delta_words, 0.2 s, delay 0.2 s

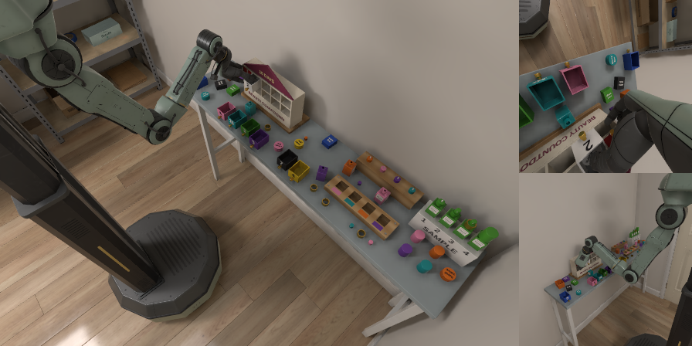R -75 868 1034, 78 62 9, -53 59 61, 39, tips 20 16 149, 20 96 150, 8 52 89, -13 48 80. Base. Camera 1008, -2 83 55, 100 2 0

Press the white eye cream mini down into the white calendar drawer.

R right 3 down 8 away 2 tipaway 0 close 1t500500500i500500500m500500500r500500500 B500500500
